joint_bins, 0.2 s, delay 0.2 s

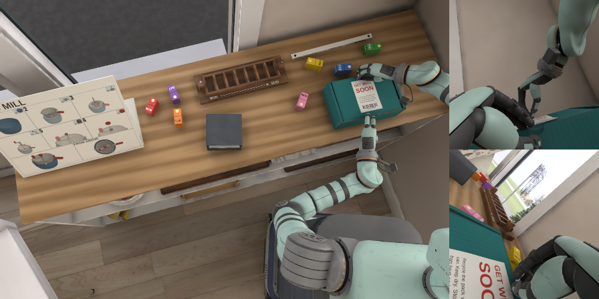R joints 85 26 -104 45 -8 35 81, 640 -5 94, 14 31 -94, 37 86 34, 1, tips 10 34 103, 18 47 105, 4 47 105. L joints 24 6 -57 88 -53 -73 138, 493 -42 78, 81 -30 -50, -58 -38 -72, 15, tips 13 -27 104, 17 -52 105, 4 -56 106. Torso joints 273. Base. Camera 87 424 1172, 24 2 -97, 7 -100 0

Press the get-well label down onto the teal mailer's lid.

127 143 129 158 131 110 130 27 129 128 129 128 128 128 128 128 128 129 128 130 127 133 130 126 15 128 128 128 128 128 128 128 131 127 128 128 128 128
